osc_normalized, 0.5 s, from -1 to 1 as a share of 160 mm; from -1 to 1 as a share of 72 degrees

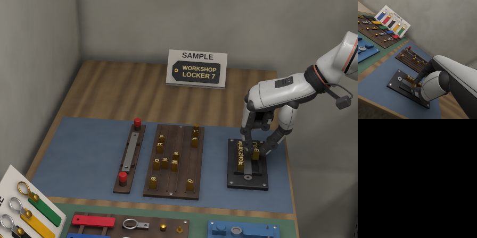R 452 -160 57, 16 5 -99, 94 30 17, 0, tips 21 51 176, 23 82 178, 9 63 90, -15 60 80, -31 59 72. Base. Camera 170 947 799, 34 -79 -51, -91 -41 3

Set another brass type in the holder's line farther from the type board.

[-0.003, 0.002, -0.023, 0.005, 0.001, -0.008, 1.00, 0.000, 0.000, 0.000, 0.000, 0.000, 0.000, 0.000, 0.000, 0.000, 0.000, 0.000, 0.000, 0.000, 0.000, 0.000, 0.000, 0.000, 0.000]
